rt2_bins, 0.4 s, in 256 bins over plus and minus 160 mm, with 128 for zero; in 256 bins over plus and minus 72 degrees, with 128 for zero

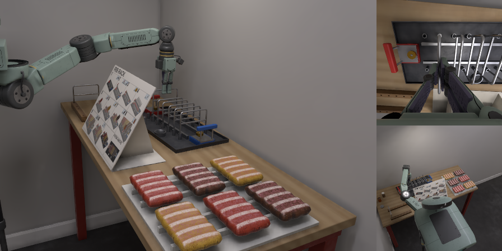R 843 59 136, 0 0 -100, 12 -99 0, 4. Base. Camera 275 -1334 505, 42 84 -34, 90 -43 5

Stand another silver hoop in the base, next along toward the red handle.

0 128 128 120 128 128 128 255 128 128 128
